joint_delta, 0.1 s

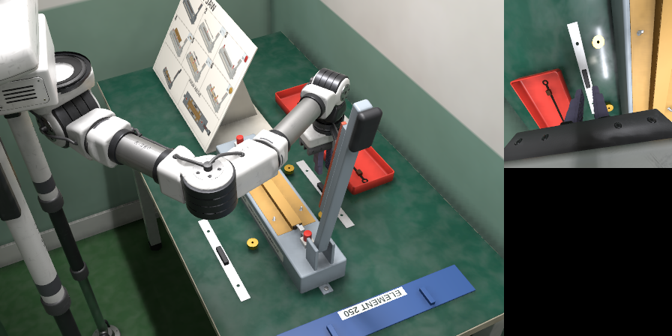R joints 57 90 -89 97 -90 91 -59, 762 -76 88, -1 1 -100, -99 -16 1, 17. Torso joints 577. Base. Camera 359 -1028 1055, 17 71 -69, 96 -27 -3

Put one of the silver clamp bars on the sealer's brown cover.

R496475470494468470497500
